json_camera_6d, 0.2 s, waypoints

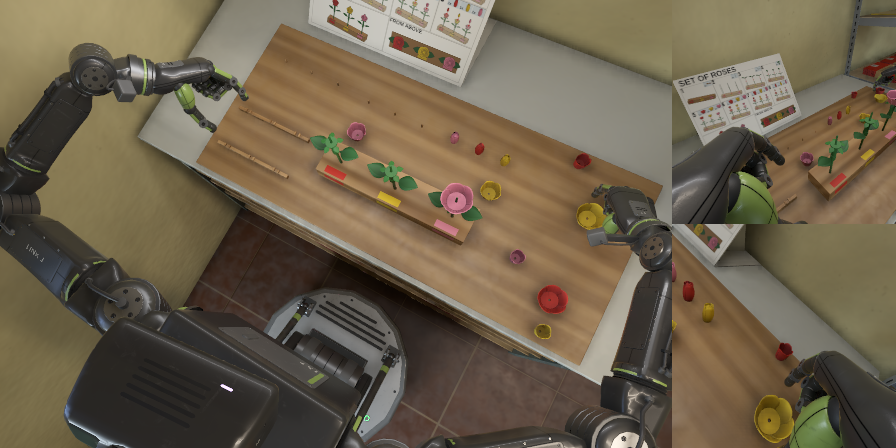R 514 -17 909, 0 18 98, 17 -97 18, 50, tips 15 2 124, 15 91 125, 6 44 74, -10 40 66, -21 39 60. L -202 -210 847, 51 51 69, -71 70 1, 45, tips 15 -6 124, 15 -87 126, 7 -44 74, -10 -40 66, -21 -40 59. Base. Camera 1017, -14 -21 -97
{"right": {"position": [0.514, -0.017, 0.909], "rotation": [-0.985, -0.167, 0.030, 0.170, -0.969, 0.182], "gripper": 0.050, "thumb": [0.015, 0.002, 0.124], "index": [0.015, 0.091, 0.125], "middle": [0.006, 0.044, 0.074], "ring": [-0.010, 0.040, 0.066], "little": [-0.021, 0.039, 0.060]}, "left": {"position": [-0.202, -0.210, 0.847], "rotation": [0.475, 0.498, -0.726, -0.714, 0.700, 0.013], "gripper": 0.045, "thumb": [0.015, -0.006, 0.124], "index": [0.015, -0.087, 0.126], "middle": [0.007, -0.044, 0.074], "ring": [-0.010, -0.040, 0.066], "little": [-0.021, -0.040, 0.059]}, "base": [0.000, 0.000, 0.000]}

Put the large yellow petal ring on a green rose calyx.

{"right": {"position": [0.525, -0.017, 0.936], "rotation": [-0.985, -0.167, 0.029, 0.170, -0.969, 0.181], "gripper": 0.049, "thumb": [0.015, 0.002, 0.124], "index": [0.015, 0.092, 0.125], "middle": [0.007, 0.044, 0.074], "ring": [-0.010, 0.040, 0.066], "little": [-0.021, 0.039, 0.059]}, "left": {"position": [-0.201, -0.210, 0.847], "rotation": [0.473, 0.508, -0.720, -0.718, 0.696, 0.019], "gripper": 0.044, "thumb": [0.015, -0.006, 0.124], "index": [0.015, -0.087, 0.126], "middle": [0.007, -0.044, 0.073], "ring": [-0.010, -0.040, 0.066], "little": [-0.021, -0.040, 0.060]}, "base": [0.001, 0.000, 0.001]}
